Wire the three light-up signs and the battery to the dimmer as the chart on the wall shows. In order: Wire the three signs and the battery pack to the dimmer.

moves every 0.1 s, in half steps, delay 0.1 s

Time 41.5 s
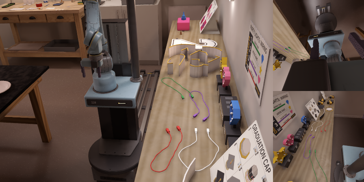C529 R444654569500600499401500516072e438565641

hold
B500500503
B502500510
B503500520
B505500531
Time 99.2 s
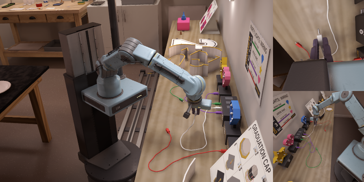C529 R564692536512594532594500465011e490613551

R522394562
R526404574
R530412585
R533426597
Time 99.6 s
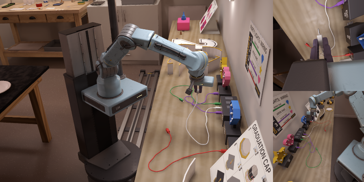C529 R569669549512594532594500465011e489600562

R536436605
R539452608
R540460612e521480545
R541472615
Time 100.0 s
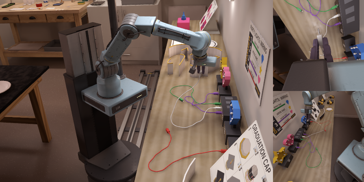C529 R576655571512594532594500465011e492592574

R541482615500504500500
R546494620500518500500
R546504617499536499500
R546514615499548499500
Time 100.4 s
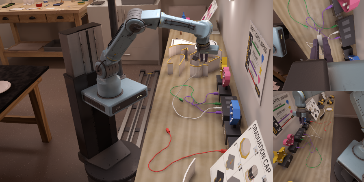C529 R585650597513594531592501460011e498589584

R546522615500554500500
R547536610500558500500
R546546606500560500500
R543558598499560501500
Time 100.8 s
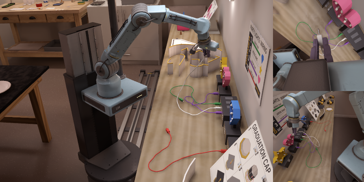C529 R595655621524594524569500428011e505586600

R543570589499562501500
R539582578499562499500
R536594570499560499500
R533608556500558500500
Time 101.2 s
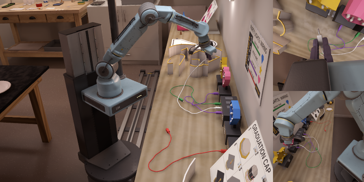C529 R604670641532594511532500405011e515590618

R530614541500556500500
R521600522500544500500
R512582511500532500500
R507554501500520500500
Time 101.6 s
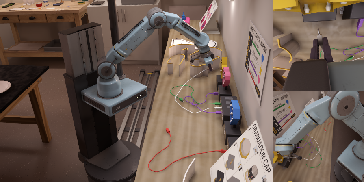C529 R611693651534594498494500400011e526601635

R503530500500512500500
R501512499
hold
hold
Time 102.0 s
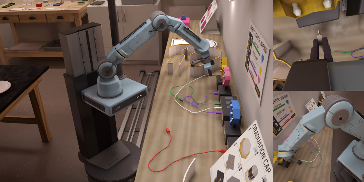C529 R612701651533594495483501401011e529606639

R500500500
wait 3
R499516501499500501500
R499532501499502501500
R500544503
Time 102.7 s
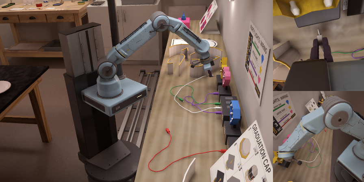C529 R611703651533594494483500401011e530607640

R500546500
R503540500
R506528500
R508516500
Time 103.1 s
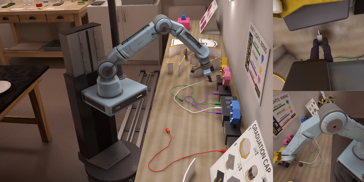C529 R612712651533594494483500402011e533612641

R510506498
R513502498
R515502495
R518500495
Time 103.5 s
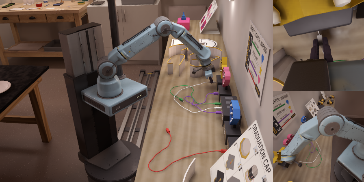C529 R614713651533594494483500402011e535614641

R520500497
R523500496
R525500496
R521502495
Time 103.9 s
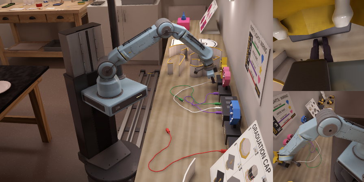C529 R617713650531595494482500402011e536617640

R517500497
R510500498
R500500500
hold
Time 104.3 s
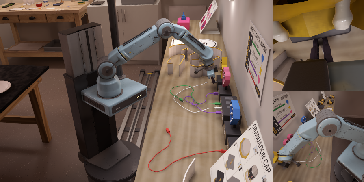C529 R617713650532595494482500402011e537617640

hold
R500500500
hold
hold
R500500500500500500513
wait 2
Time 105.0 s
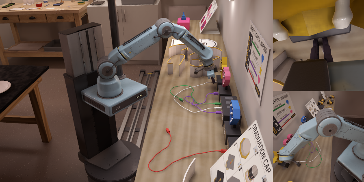C529 R617713650533594494483500402011e536617640

hold
R499500499
hold
hold
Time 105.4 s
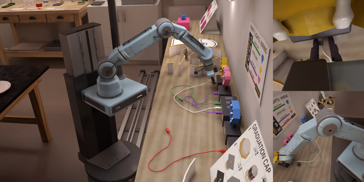C529 R617713650533594494483500401024e536617640

R496478504
R487458505500502500500
R460456490499514499500
R435472470500526500500
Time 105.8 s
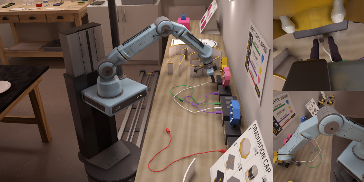C529 R616709651533594494482500402024e534613641

R418482453500536500500
R409490439500546500500
R404496435499552501500
R404500432499552501500
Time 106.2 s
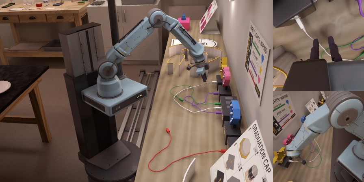C529 R599705641531594486457500410024e524601644

R406504431500552500500
R406506431499552499500
R406510431499550501500
R409514434499544501500
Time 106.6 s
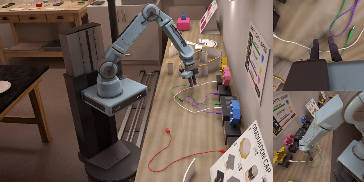C529 R579705626523594475426501433024e517594648

R425518443499530501500
R445518459499516501500
R467516474500508500500
R484514488
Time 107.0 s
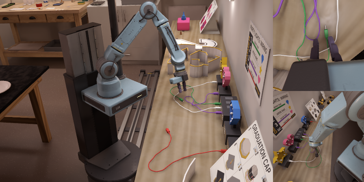C529 R563709614516594470412500452024e514592648

R496508496
R499504499
hold
hold
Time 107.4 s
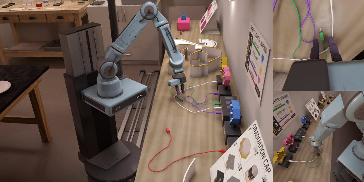C529 R561711612516594470412500453024e515593648

hold
R500516503
R500532503
R499542501
R499540501
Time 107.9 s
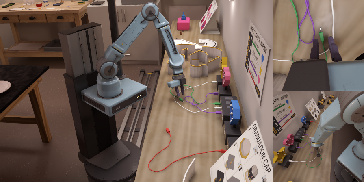C529 R561714613516594470412500453024e518595649

R500530500
R500518500
R500508500
R500504500
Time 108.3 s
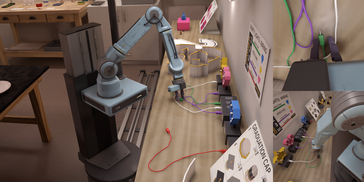C529 R561721613516594470412500453024e522600650

R500502500
hold
R500500500500500500476
hold
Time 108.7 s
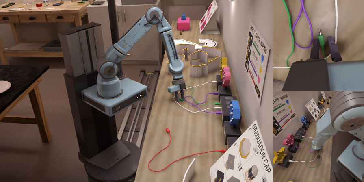C529 R561721613516594470412500453024e522601650

hold
hold
hold
hold
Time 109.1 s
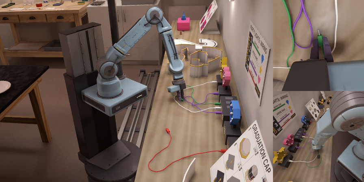C529 R561721613516594470412500453011e522601650

hold
hold
R499482501
R500462503
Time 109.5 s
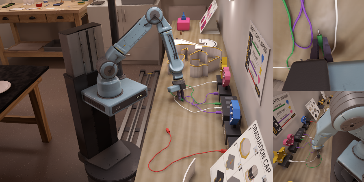C529 R561721613516594470412500453011e522601650

R499438504
R500426497e450446480
R506434467500492500500
R516454430500482500500
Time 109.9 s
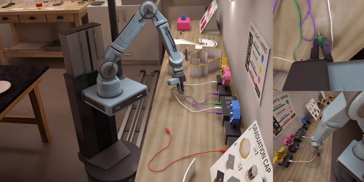C529 R560707613517594470412500452011e514592648

R524472404501474501500e494484407
R527480389501468501500e499494398
R527488386503466500500e501500397
R529490387501464499500e498506394
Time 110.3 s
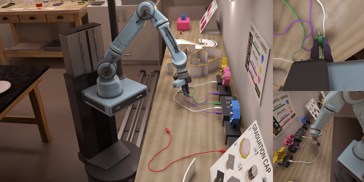C529 R566701591521594475424500436011e512587629

R529492387500462500500e495512391
R529494390500462500500e494518395
R529496390500462500500e492522394
R527496389500462500500e489530391
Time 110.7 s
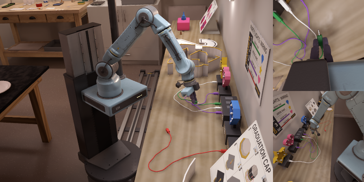C529 R572700567527594482444500417011e511590606

R530498386500462500500e485540390
R533498383500462500500e487550391
R536500383500466500500e491560398
R537502387501470499500e497568410
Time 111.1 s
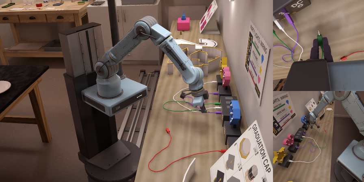C529 R579699542530595490469500405011e509598583

R536504400500478500500
R533504421500488500500
R528504450
R519504474
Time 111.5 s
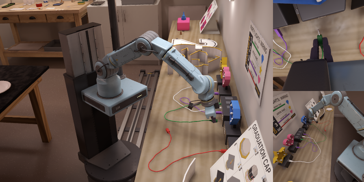C529 R586700522531595495482500402011e510613567

R511502491
hold
hold
hold
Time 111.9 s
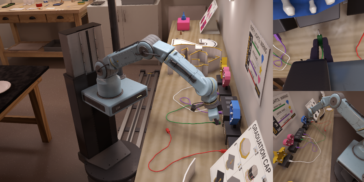C529 R588700520531595494482500402011e512617566

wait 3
R500516500
R500534500
R499546499
R499546499
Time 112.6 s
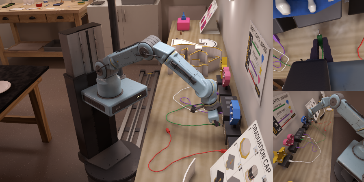C529 R588704520531595494482500402011e513618565

R503542500
R506530500
R508516500
R511506497
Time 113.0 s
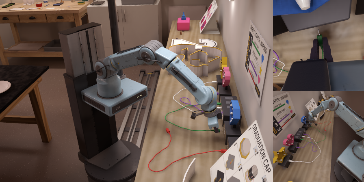C529 R589712520531595494482500402011e515623563

R514502497
R514500497
R517500497
R521500495
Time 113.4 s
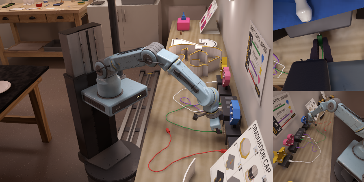C529 R591713520531595495482500402011e516626563

R523500496
R524500495
R524500495
R515500495
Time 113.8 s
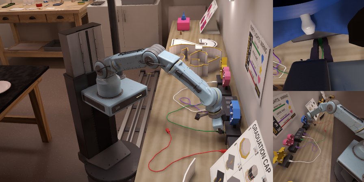C529 R594713519530595495482501402011e518629564

R507500498
R500500500
R497500500
hold
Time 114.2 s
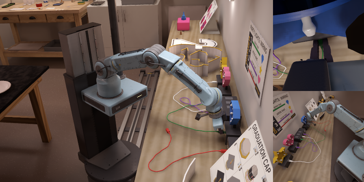C529 R594713519531595494482500402011e518629564

hold
R499498501500500500513
hold
hold
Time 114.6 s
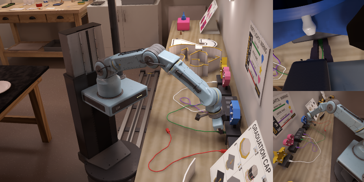C529 R594713519532595494482500402014e518628563

R499500499
hold
hold
R496480502
